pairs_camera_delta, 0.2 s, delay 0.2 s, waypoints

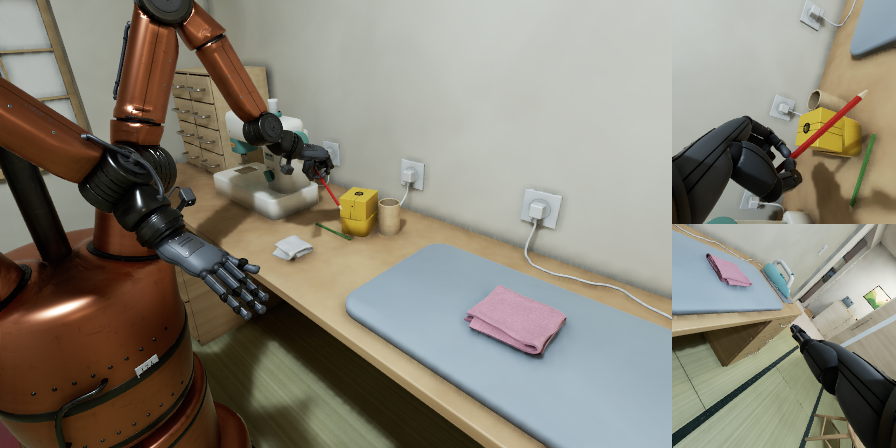R -165 108 562, 17 87 47, 85 11 -52, 22, tips 47 87 62, 22 118 85, 4 127 88, -14 119 85. L -37 -123 1022, 15 66 73, -89 41 -19, 0, tips 15 -28 91, 16 -42 92, 6 -37 56, -8 -35 50. Camera 523, -5 -89 -44

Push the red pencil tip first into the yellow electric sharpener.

R: position x=+6 y=-15 z=+51 rotation rx=-0.1 ry=-3.9 rz=-4.4 grip=+1 thumb thumb_x=+1 thumb_y=+0 thumb_z=+0 index index_x=+1 index_y=+3 index_z=-3 middle middle_x=+0 middle_y=+3 middle_z=-4 ring ring_x=+0 ring_y=+2 ring_z=-3 | L: position x=+10 y=-20 z=-6 rotation rx=+7.1 ry=+5.9 rz=+2.1 thumb thumb_x=+0 thumb_y=-3 thumb_z=-1 index index_x=+0 index_y=+3 index_z=-2 middle middle_x=+0 middle_y=+0 middle_z=+0 ring ring_x=+0 ring_y=+0 ring_z=+0
